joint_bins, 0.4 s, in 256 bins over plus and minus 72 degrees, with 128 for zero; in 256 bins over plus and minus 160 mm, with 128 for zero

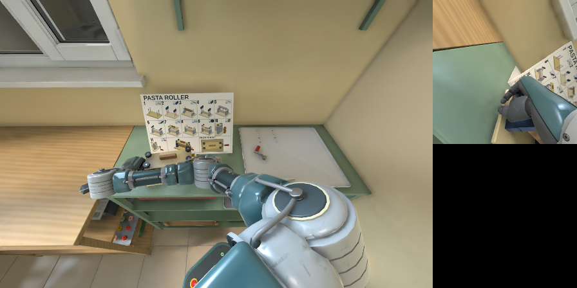R joints 48 6 -67 81 -2 -107 74, 574 6 29, -1 -31 -95, 89 -43 13, 0, tips 15 37 125, 16 57 126, 6 43 74, -10 40 66, -22 39 60. Torso joints 722. Base. Head -39 50. Camera 114 -49 619, 50 -40 -77, -63 -78 0

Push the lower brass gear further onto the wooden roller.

127 131 129 130 128 129 127 0 128 128 128 128 128 128 128 128 128 128 128 128 128 128 128 128 128 128 128 128 128
